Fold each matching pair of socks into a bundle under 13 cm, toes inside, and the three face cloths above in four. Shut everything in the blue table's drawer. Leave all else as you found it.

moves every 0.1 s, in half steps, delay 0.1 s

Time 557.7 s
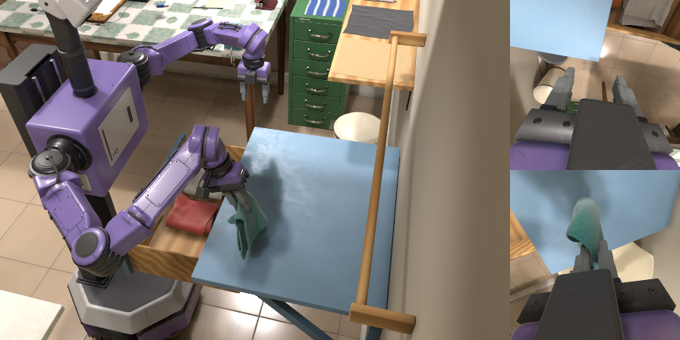C544 R485732456536593490589462475015e408716411 L495736575500600500404500527061e451711640

R430504539502500508500e479482485
R428508540502500508500e478480489
R426510540502500508500e483484490
R428512542502500508500e485486492
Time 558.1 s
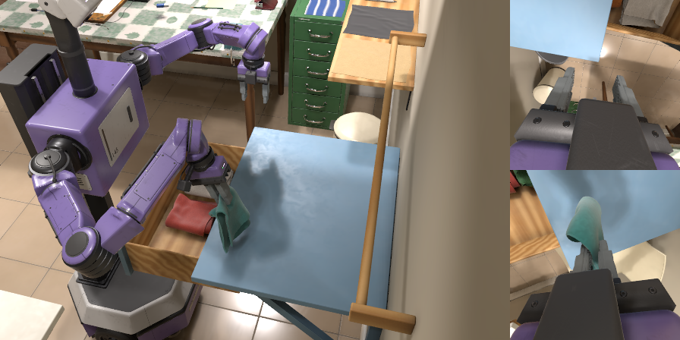C544 R473733463533594491591466475015e404713409 L495736575500600500404500527061e451711640

R430514541502500508500e490490494
R434516540502500508500
R438516537502500508500
R447518533502500508500
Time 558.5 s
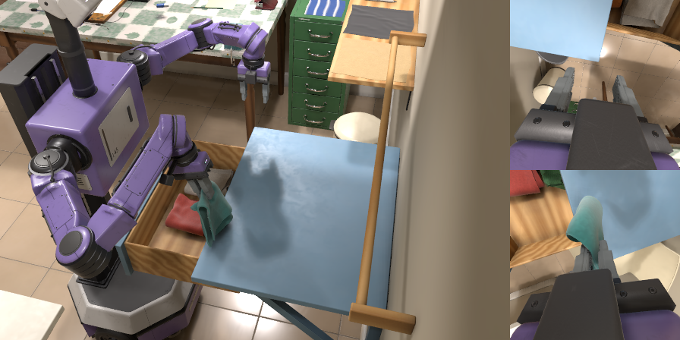C544 R461736470529595492592470475015e402710407 L495736575500600500404500527061e451711640

R455518526
R466522519502500506500
R477522514
R486528508
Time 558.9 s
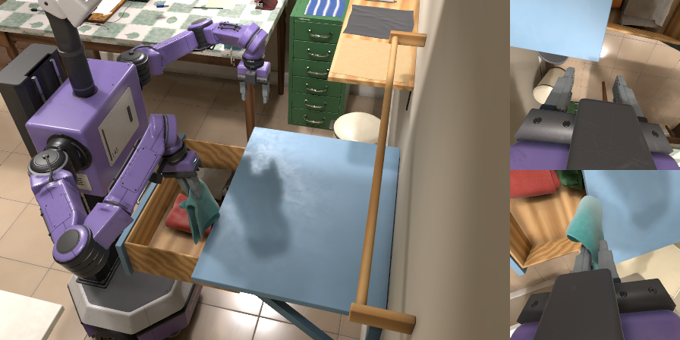C544 R453740474526596492593473474015e401709407 L495736575500600500404500527061e451711640

R493536504501500502500e502524499
R496548501499500502500e500534500
R498556501497500503500
R498564501
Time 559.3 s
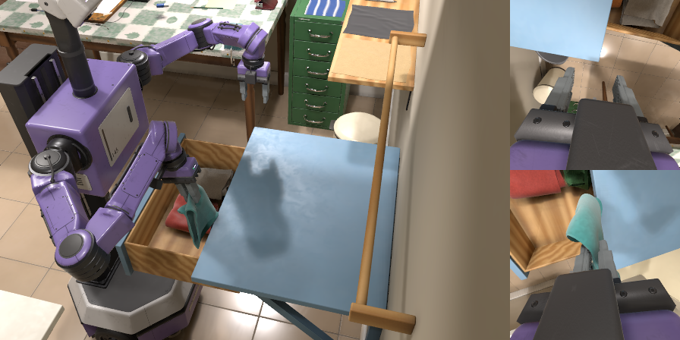C544 R452747475524597492593475474015e401713407 L495736575500600500404500527061e451711640

R498566501497502503500
R498566501497502503500e502540506
R500562500e499538504
R500558500496500501500e499534504
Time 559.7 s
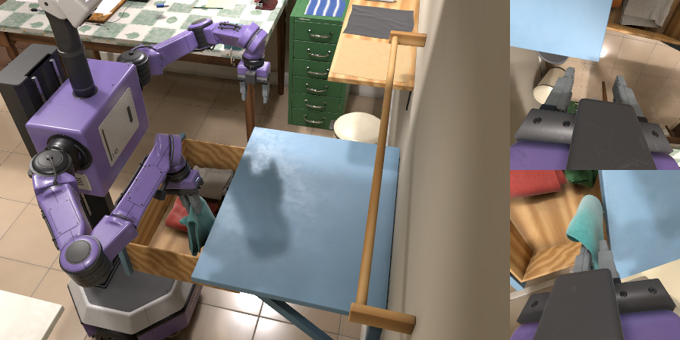C544 R451758475522597490594476474014e401719407 L495736575500600500404500527061e451711640

R502554499496500501500e499528502
R504550499497500503500e502528506
R508548498
R508540498499500502500
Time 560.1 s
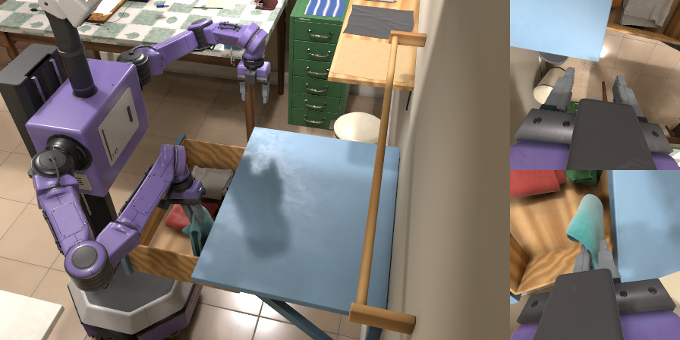C544 R452768475521597488594477474014e401725408 L495736575500600500404500527061e451711640

R506532498498500501500
R502520499
hold
hold
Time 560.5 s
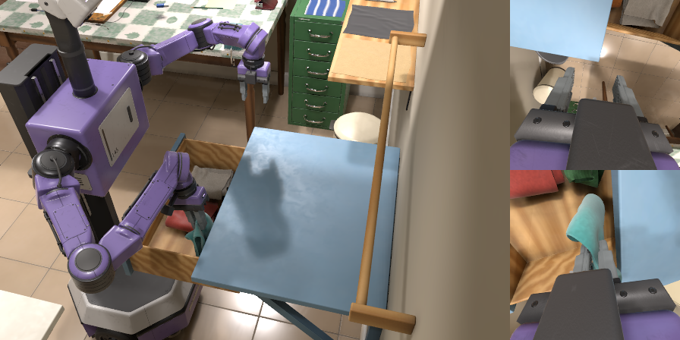C544 R453774475520597487594477474014e401728409 L495736575500600500404500527061e451711640

hold
hold
hold
hold
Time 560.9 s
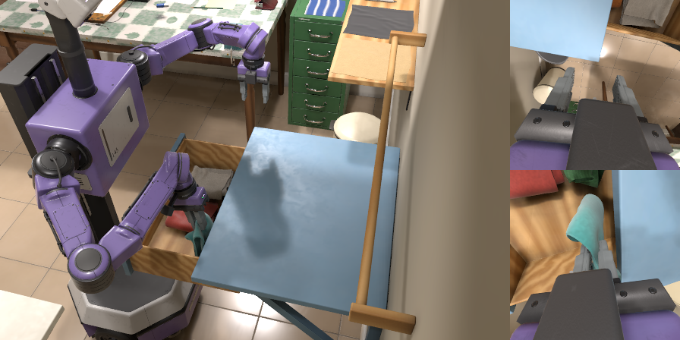C544 R453774475520597487594477474014e401728409 L495736575500600500404500527061e451711640

hold
hold
hold
hold
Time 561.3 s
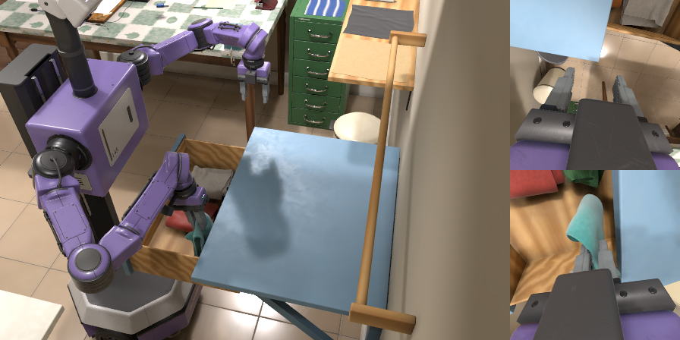C544 R453774475520597487594477474014e401728409 L495736575500600500404500527061e451711640

hold
hold
hold
hold
R494506502499500502500
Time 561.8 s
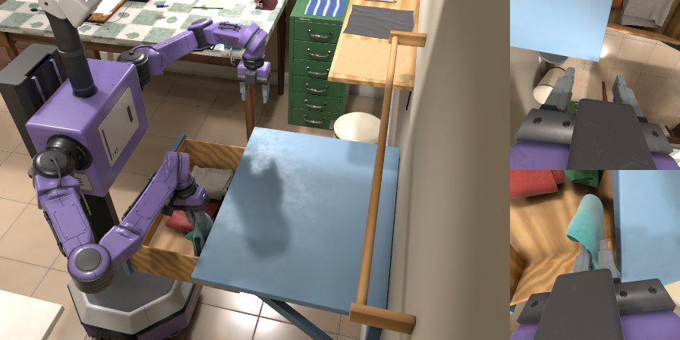C544 R453774475520597487594477474014e401728409 L495736575500600500404500527061e451711640

R486512504
R477518506499502504500
R473520507499502504500
R469522508
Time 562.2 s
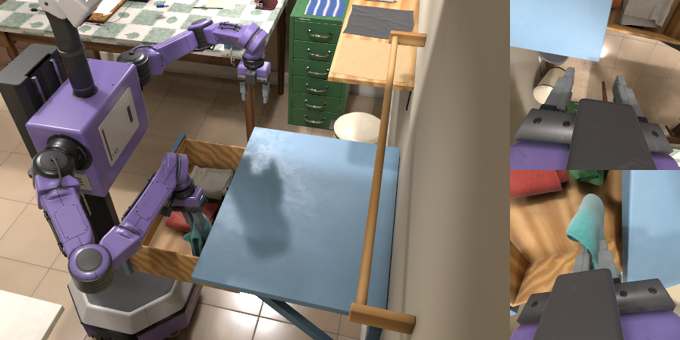C544 R450776475518597486594479474014e401728409 L495736575500600500404500527061e451711640

R469522508499500504500e497514503
R469524508498500507500e499514502
R467526509498500509500e499514502
R465528509498500509504e499514504
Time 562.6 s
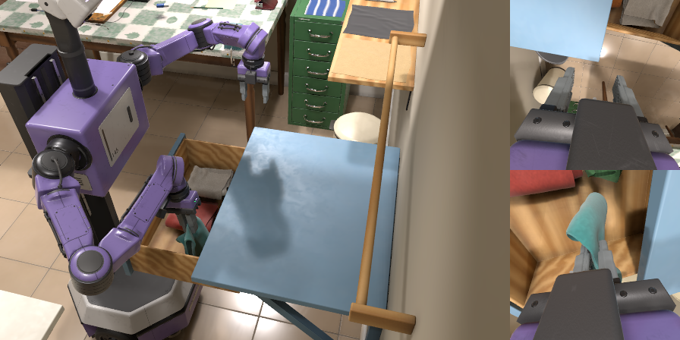C544 R445780477515598485595481474014e401730409 L495736575500600500404500527061e451711640

R464528512500500508500
R464528512500500508500
R463528510500500508500
R463528510500500508500
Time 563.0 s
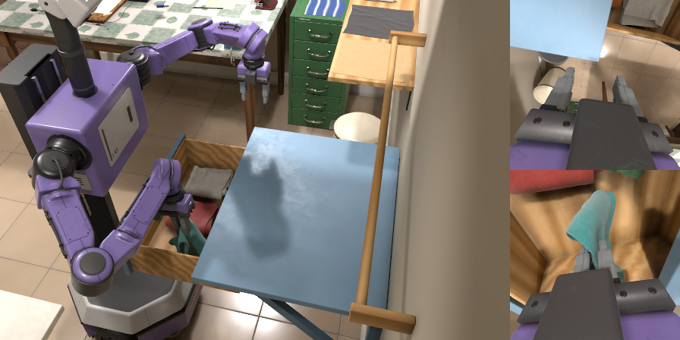C544 R438786479510598485596486474014e400733410 L495736575500600500404500527061e451711640

R465528509502500508500
R465530509502500508500
R465530509502500508500
R467528509502500508500e490520503
